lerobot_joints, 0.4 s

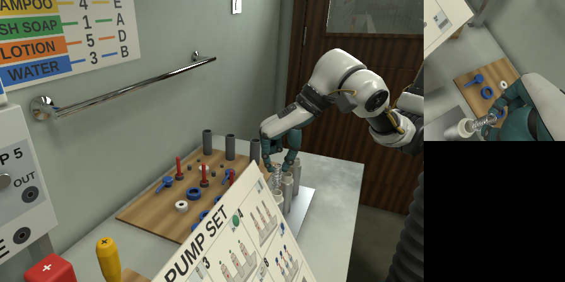R joints 14 4 114 -18 -96 31, 458 -309 189, 0 -1 -100, 79 -61 0, 6, tips 15 31 125, 16 60 126, 6 45 63, -11 42 56, -22 42 51. Torso joints 374. Base. Camera 891 59 515, -53 -73 -43, -81 59 -3
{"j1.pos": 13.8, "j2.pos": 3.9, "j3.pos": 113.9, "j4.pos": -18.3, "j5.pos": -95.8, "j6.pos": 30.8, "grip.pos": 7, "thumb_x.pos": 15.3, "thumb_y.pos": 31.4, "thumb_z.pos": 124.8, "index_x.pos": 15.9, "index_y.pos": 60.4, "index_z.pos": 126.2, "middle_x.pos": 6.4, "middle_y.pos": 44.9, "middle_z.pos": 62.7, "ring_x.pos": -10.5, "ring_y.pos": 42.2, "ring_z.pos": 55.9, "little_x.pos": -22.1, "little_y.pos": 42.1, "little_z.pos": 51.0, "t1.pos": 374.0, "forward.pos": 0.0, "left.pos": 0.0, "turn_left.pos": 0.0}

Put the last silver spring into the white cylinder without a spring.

{"j1.pos": 13.5, "j2.pos": 2.6, "j3.pos": 113.7, "j4.pos": -19.2, "j5.pos": -95.0, "j6.pos": 30.3, "grip.pos": 0, "thumb_x.pos": 16.3, "thumb_y.pos": 42.3, "thumb_z.pos": 121.9, "index_x.pos": 17.0, "index_y.pos": 50.0, "index_z.pos": 123.1, "middle_x.pos": 6.3, "middle_y.pos": 44.3, "middle_z.pos": 63.3, "ring_x.pos": -10.7, "ring_y.pos": 42.5, "ring_z.pos": 55.7, "little_x.pos": -21.7, "little_y.pos": 42.0, "little_z.pos": 50.9, "t1.pos": 374.0, "forward.pos": 0.2, "left.pos": 0.1, "turn_left.pos": 0.0}
